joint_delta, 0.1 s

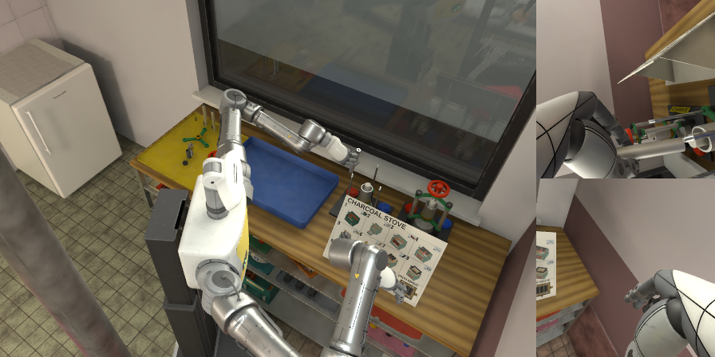R joints 82 66 -41 116 -103 100 -117, 533 -177 1255, 0 0 -100, 100 0 0, 104, tips 9 -10 133, 25 112 135, 6 113 135, -11 113 131. L joints -41 88 24 132 38 -18 -18, 525 493 1118, 75 35 -56, -45 89 -3, 2, tips 17 -38 133, 19 -63 136, 7 -48 68, -11 -47 60. Torso joints 774. Base. Camera 285 -812 2407, -6 67 -74, 100 9 -1

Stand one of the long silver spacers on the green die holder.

Rt500500500m500500500r500500500 L525468476497482517500498t511479492i502523490m500500500r500500500 B500500500
